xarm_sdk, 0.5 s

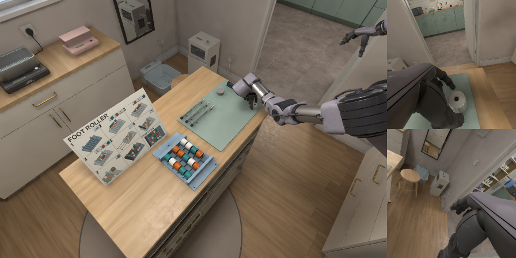R 487 -386 1201, 0 0 -100, 100 0 0, 96, tips 15 -12 123, 26 105 124, 5 106 125, -16 106 122, -40 102 103. L 563 72 882, -30 -22 -93, -69 72 5, 33, tips 15 -13 124, 23 -79 126, 5 -44 74, -11 -40 66, -27 -38 60. Base. Camera -110 738 1837, 54 -22 -81, -37 -93 0
right.set_servo_cartesian([487.3, -386.2, 1200.9, 180.0, 0.0, 90.0])
right.set_gripper_position(850)
right.move_thumb(15.0, -12.1, 123.1)
right.move_index(25.9, 105.4, 124.4)
right.move_middle(5.0, 106.3, 125.3)
right.move_ring(-16.1, 106.2, 121.7)
right.move_little(-39.7, 102.0, 103.2)
left.set_servo_cartesian([563.0, 71.9, 881.9, 176.6, -21.7, -134.8])
left.set_gripper_position(294)
left.move_thumb(14.8, -13.4, 124.3)
left.move_index(23.4, -79.2, 125.8)
left.move_middle(5.0, -43.9, 73.7)
left.move_ring(-11.3, -39.9, 65.9)
left.move_little(-27.1, -37.8, 59.5)
base.move(0.0, 0.0, 0.0)

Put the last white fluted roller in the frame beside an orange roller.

right.set_servo_cartesian([487.2, -386.1, 1200.8, 180.0, 0.0, 90.0])
left.set_servo_cartesian([563.9, 72.8, 881.5, 176.7, -21.5, -134.8])
left.set_gripper_position(218)
left.move_thumb(14.8, -20.5, 124.3)
left.move_index(22.4, -72.1, 125.8)
left.move_middle(5.0, -43.9, 73.8)
left.move_ring(-11.4, -39.9, 66.0)
left.move_little(-27.4, -37.9, 59.0)
base.move(0.0, 0.2, 0.0)
